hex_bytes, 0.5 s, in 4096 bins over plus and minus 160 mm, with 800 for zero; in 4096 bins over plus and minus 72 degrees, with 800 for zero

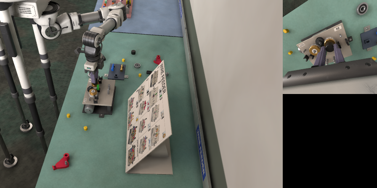R -168 902 1035, 1 100 0, 24 0 97, 24. Base. Camera 1016, 5 69 72, 100 -7 0

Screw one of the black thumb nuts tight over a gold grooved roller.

7FF7FD8047FD801E95D4C800800800
